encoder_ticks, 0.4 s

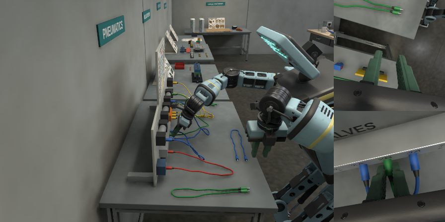R joints 122 16 -109 71 71 -59 66, 704 -93 67, 54 0 -84, -1 -100 -1, 13. L joints 152 78 -98 103 117 -106 -55, 405 416 278, 2 -25 -97, -100 -5 -1, 26. Torso joints 408. Base. Camera 655 1173 761, 6 -91 -40, -100 -6 -2
3436,2227,813,2855,2853,1381,2797,13,3779,2936,938,3223,3378,838,1426,26,408,0,0,2048

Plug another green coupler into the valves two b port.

3433,2227,813,2852,2841,1387,2802,0,3777,2933,937,3219,3378,840,1424,26,408,0,0,2048
